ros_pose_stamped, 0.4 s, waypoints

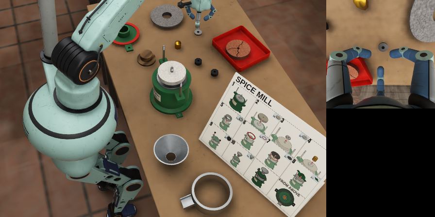R 531 289 78, -1 0 -100, 51 86 -1, 46, tips 0 -31 133, 27 15 133, -27 15 132. Base. Camera -63 -894 1275, 20 54 -82, 94 -34 0
pose: {position: {x: 0.5308, y: 0.2888, z: 0.0783}, orientation: {x: -0.262, y: -0.965, z: 0.003, w: 0.003}}
gripper: {position: 0.0459}
thumb: {thumb_x: 0.0000, thumb_y: -0.0312, thumb_z: 0.1329}
index: {index_x: 0.0268, index_y: 0.0149, index_z: 0.1325}
middle: {middle_x: -0.0269, middle_y: 0.0155, middle_z: 0.1324}
base: {forward: 0.0000, left: 0.0000, turn_left: 0.000}

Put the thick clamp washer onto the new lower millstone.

pose: {position: {x: 0.5381, y: 0.2964, z: 0.0489}, orientation: {x: -0.261, y: -0.965, z: 0.000, w: 0.000}}
gripper: {position: 0.0462}
thumb: {thumb_x: 0.0000, thumb_y: -0.0315, thumb_z: 0.1328}
index: {index_x: 0.0273, index_y: 0.0150, index_z: 0.1327}
middle: {middle_x: -0.0275, middle_y: 0.0156, middle_z: 0.1325}
base: {forward: -0.0006, left: 0.0001, turn_left: 0.000}
